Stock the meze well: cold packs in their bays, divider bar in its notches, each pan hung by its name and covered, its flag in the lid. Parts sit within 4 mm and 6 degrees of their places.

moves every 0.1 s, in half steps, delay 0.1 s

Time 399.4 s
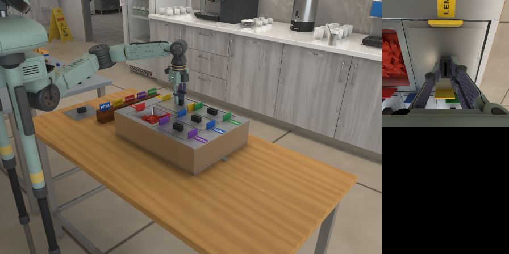C526 R490650627500600500568500573020e401602637

R500502500500500500500
hold
hold
hold
R500490500
R500478500500500500508
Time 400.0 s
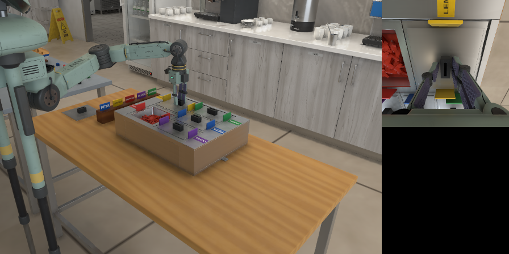C526 R490650627500600500568500573030e401602637

R500462500
R494452501500498500500
R477454507500492500500
R454466513500484500500e455474514
R427478522500474500500
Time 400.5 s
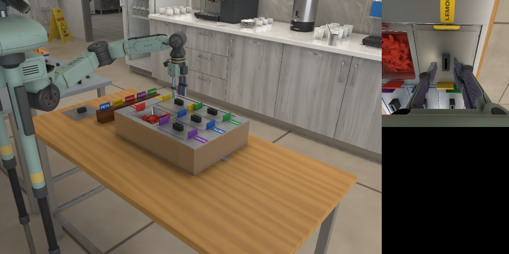C526 R486639628501600500565499576038e396597638

R407486526500466500500
R396492528499464502500
R393498529499464502500e397494524
R391504530499462502500e392490516
R392506528499462502500
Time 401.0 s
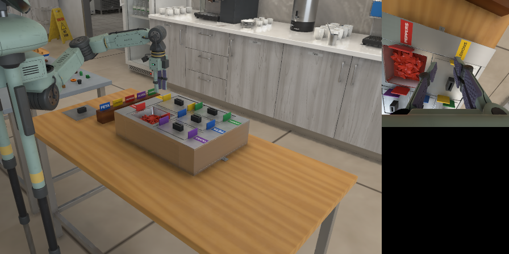C526 R461637635501600501538498592038e369594645

R392510528499462502500
R393512529498462503500e397506498
R393512529498462503500e397504491
R396514528499462502500e395508485
R393518529499462502500e397510479
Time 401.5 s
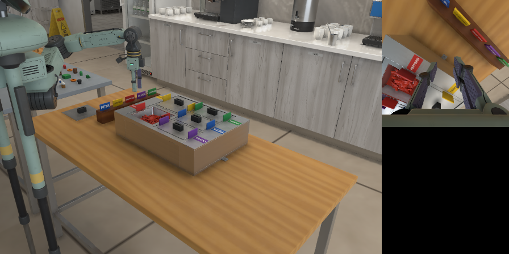C526 R432639643500600501503499600038e340596644

R392520531499462502500e397512472
R393520529499462502500e401512465
R396520528499464502500e406516461
R398522529499464502500e411516457
R398526529499464502500e416518453
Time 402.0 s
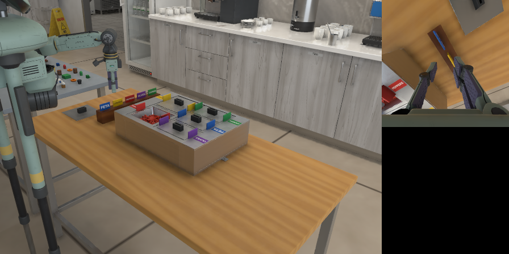C526 R403645652500600500469500595038e313600635

R396530528499464502500e419520448
R397532527500464500500e424522444
R402534527500466500500e433522445
R406540525499466502500e440520445
R414546523499470502500
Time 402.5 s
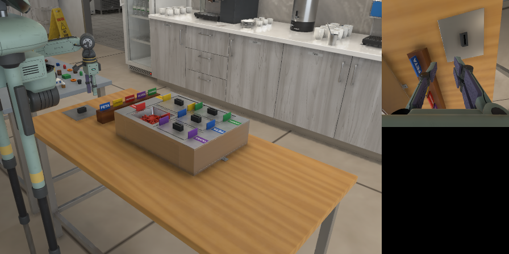C526 R379652659500600500442500581038e296605623

R432546518502476501500
R451546514502484501500
R471544508501490503500
R488534504
R497522501
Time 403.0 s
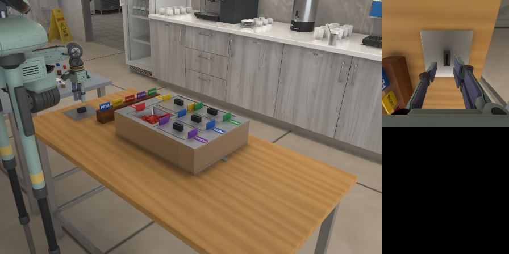C526 R362666663499600500426500568038e287613614

R500510500500500500500
hold
hold
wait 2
R503500499
hold
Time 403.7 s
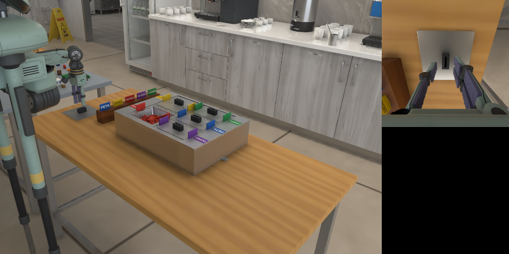C526 R362668663499600500426500567038e287614614

hold
hold
R499506502
R499514502501500498500
R499528502e496510495
R500538500
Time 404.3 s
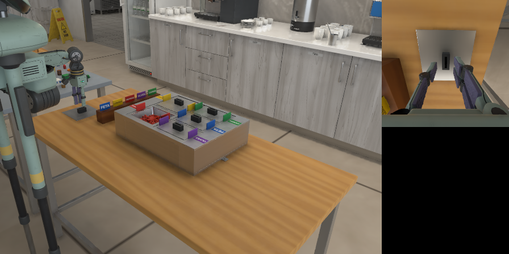C526 R362671664500600500426500567038e287615614

R500536500
R500530500500502500462
R500520500
R500514500500500500500
hold
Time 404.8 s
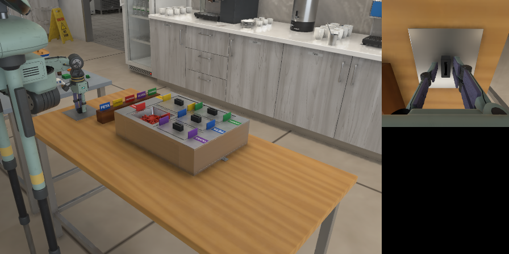C526 R362678664500600500427500568027e286619614

R500502500
hold
hold
R500490500
R500478500
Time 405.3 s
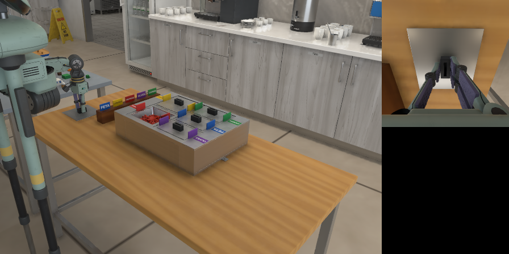C526 R362678664500600500427500568020e286619614

R503456499
R508434495500504500500
R523416486500510500500e511456509
R537410476500516500500e517448514
R549416468500522500500e526454522
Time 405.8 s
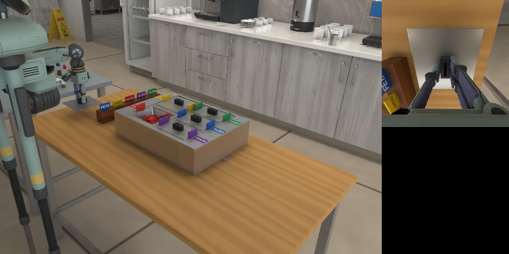C526 R365662661500600500430500571020e288613615

R564422460498528499500e534458529
R575432453497534501500
R580442449500536500500
R584452447500536500500e553472543
R586458444498538499500e562470544
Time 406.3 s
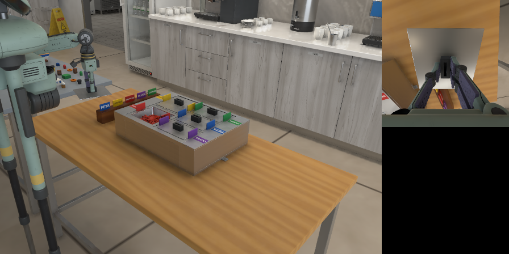C526 R386642648500600500456500590020e301600625

R587466442498540499500e569472544
R590470441498540499500e573476545
R592474442500540500500e583476544
R592478442500540500500e590478541
R591482440498542499500e595482537
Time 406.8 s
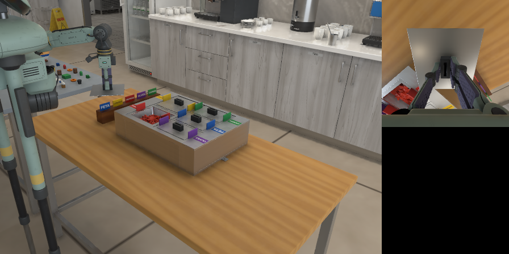C526 R410634632499600500493500600020e323593637

R590486441498542499500e597482531
R593490441499540497500e601488527
R593492441501540498500e606488520
R593496441500542500500e610490514
R591498440498542499500e609496508
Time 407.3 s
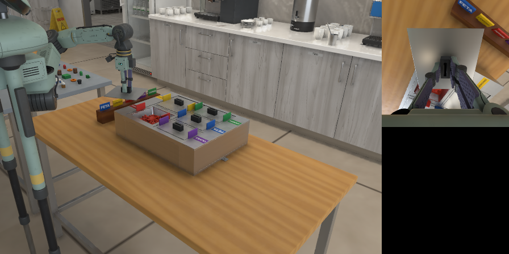C526 R435632615499600500532500595020e352588643

R591502440499540497500e608502503
R589508443499538497500e606502494
R583512449501536498500e596504491
R568516458501530498500e579508489
R551520469499524497500e558514492
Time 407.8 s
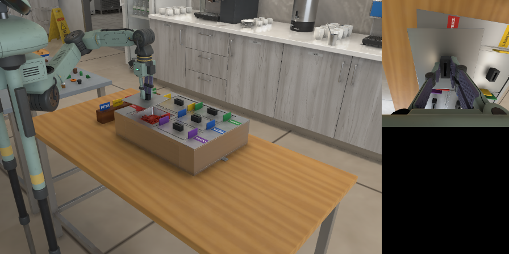C526 R457634600499600500562500578020e379589641

R533524478498516499500e537514495
R515522491
R504516498
R500510500
hold
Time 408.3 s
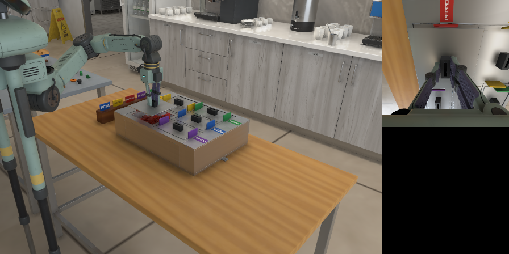C526 R462639597499600500568501574020e384592640

hold
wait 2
R499506502501502498500
R498514503e497500505
R499526502e498504506
R500534500
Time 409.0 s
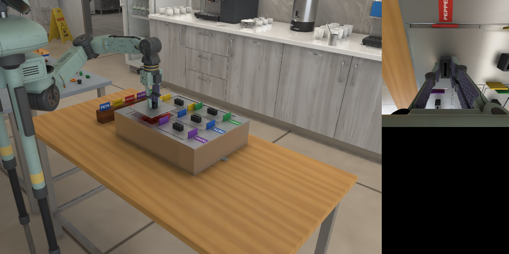C526 R462643597500600500568500573020e383593641

R500534500
R499526502
R500518500
R500512500
hold
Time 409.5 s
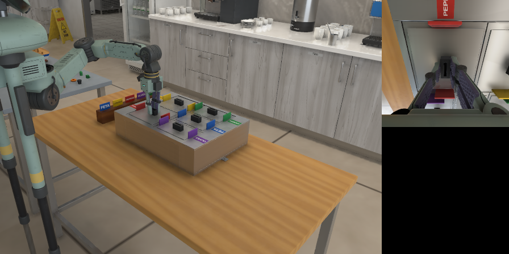C526 R462650597500600500568500573020e384596642

R498502499502500501500
hold
hold
R500504500502500501510
hold
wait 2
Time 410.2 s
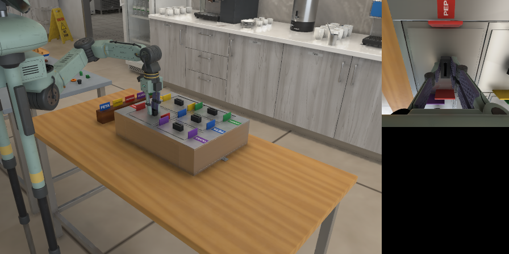C526 R462650597500600501568500573029e384596642

hold
hold
R500490500
R500478500500500500488
R500464500
R496456502e494476494
